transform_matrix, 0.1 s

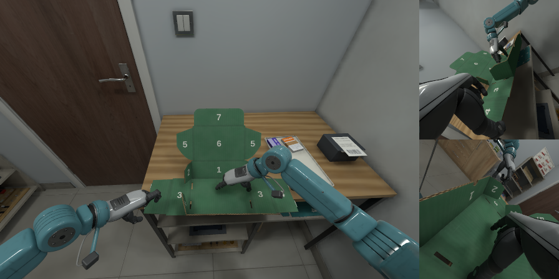R 480 -102 13, 16 -1 -99, 10 99 0, 71, tips 15 -12 122, 15 105 124, 6 43 75. L 402 180 42, 25 -23 -94, -61 72 -33, 40, tips 16 -6 123, 16 -79 110, 6 -44 74. Base. Head -2 42. Camera 165 -3 550, 74 -3 -67, -4 -100 0
right matrix: -0.983 0.100 0.156 0.480 0.099 0.995 -0.012 -0.102 -0.156 0.004 -0.988 0.013; gripper: 0.071; thumb: 0.015 -0.012 0.122; index: 0.015 0.105 0.124; middle: 0.006 0.043 0.075
left matrix: -0.750 -0.614 0.246 0.402 -0.661 0.716 -0.225 0.180 -0.038 -0.332 -0.943 0.042; gripper: 0.040; thumb: 0.016 -0.006 0.123; index: 0.016 -0.079 0.110; middle: 0.006 -0.044 0.074
base: 0.000 0.000 0.000
head: -0.039 0.737

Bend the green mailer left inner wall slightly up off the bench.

right matrix: -0.986 0.093 0.139 0.478 0.087 0.995 -0.050 -0.105 -0.143 -0.037 -0.989 -0.003; gripper: 0.057; thumb: 0.014 -0.007 0.123; index: 0.019 0.090 0.128; middle: 0.006 0.043 0.074
left matrix: -0.662 -0.676 0.322 0.405 -0.749 0.603 -0.273 0.186 -0.009 -0.422 -0.906 0.027; gripper: 0.029; thumb: 0.017 -0.018 0.111; index: 0.016 -0.078 0.110; middle: 0.006 -0.043 0.074
